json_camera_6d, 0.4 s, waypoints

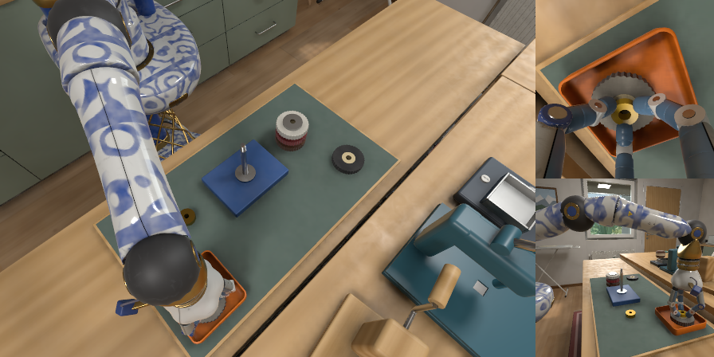R -113 214 526, -2 49 87, 23 -85 48, 21, tips 0 -18 146, 16 9 146, -17 9 146. Base. Camera 1411, 2 -48 -88
{"arm": {"position": [-0.113, 0.214, 0.526], "rotation": [-0.972, -0.213, 0.096, 0.232, -0.848, 0.477], "gripper": 0.021, "thumb": [0.000, -0.018, 0.146], "index": [0.016, 0.009, 0.146], "middle": [-0.017, 0.009, 0.146]}, "base": [0.000, 0.000, 0.000]}

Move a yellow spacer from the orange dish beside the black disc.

{"arm": {"position": [-0.089, 0.180, 0.515], "rotation": [-0.972, -0.213, 0.096, 0.232, -0.847, 0.477], "gripper": 0.007, "thumb": [0.000, -0.008, 0.141], "index": [0.003, 0.002, 0.139], "middle": [-0.004, 0.002, 0.139]}, "base": [0.000, 0.000, 0.000]}
